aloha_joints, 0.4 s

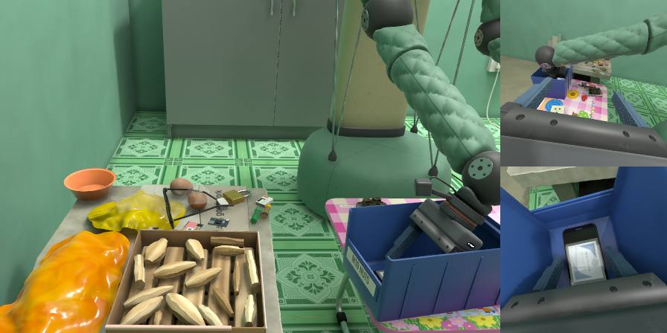R joints 26 -8 1 46 136 73 97, 824 -237 24, 9 -56 -83, -99 -15 0, 78. L joints -4 4 -1 93 84 -78 84, 616 75 228, 19 -96 -18, -98 -17 -13, 110. Torso joints 603. Camera 1405 -563 503, -90 8 -43, 6 100 4
[-0.062, 0.075, -0.017, 1.626, 1.460, -1.355, 1.466, 1.00, 0.456, -0.141, 0.023, 0.804, 2.371, 1.274, 1.695, 0.71, 0.603]

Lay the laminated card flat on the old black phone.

[-0.062, 0.075, -0.017, 1.625, 1.460, -1.355, 1.465, 1.00, 0.403, -0.152, 0.012, 1.021, 2.390, 1.399, 1.585, 0.71, 0.603]
